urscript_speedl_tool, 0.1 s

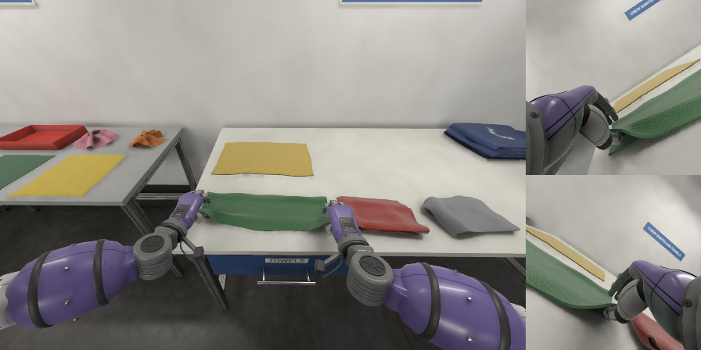R 198 451 330, 4 79 61, 5 -61 79, 22, tips 15 28 125, 21 65 125, 4 65 126, -12 66 122. L -186 451 370, 10 78 61, -6 62 -78, 24, tips 15 -27 124, 21 -66 125, 4 -66 125, -12 -67 122. Base. Head 0 40. Camera 1287, 0 65 76, 100 0 0

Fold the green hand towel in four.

speedl(in_tool([-0.014, -0.025, -0.031, 0.00, 0.00, 0.00]), a=5) # right
rq_move(176) # right
set_thumb([0.000, 0.000, 0.000]) # right
set_index([0.000, 0.000, 0.000]) # right
set_middle([0.000, 0.000, 0.000]) # right
set_ring([0.000, 0.000, 0.000]) # right
speedl(in_tool([-0.015, 0.033, -0.041, 0.00, 0.00, 0.00]), a=5) # left
rq_move(176) # left
set_thumb([0.000, 0.000, 0.000]) # left
set_index([0.000, 0.000, 0.000]) # left
set_middle([0.000, 0.000, 0.000]) # left
set_ring([0.000, 0.000, 0.000]) # left
set_base([0.000, 0.000, 0.00])
set_head([0.00, 0.00])
